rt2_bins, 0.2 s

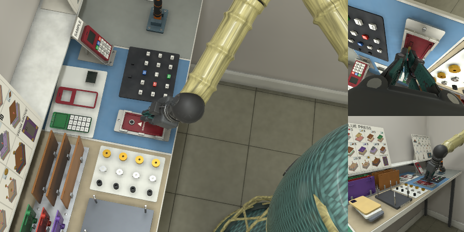R 606 107 850, 48 12 -87, -52 84 -16, 5. Base. Camera 158 549 2245, 26 -32 -91, -70 -71 5

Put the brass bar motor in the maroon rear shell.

0 127 128 128 129 127 129 255 128 128 128
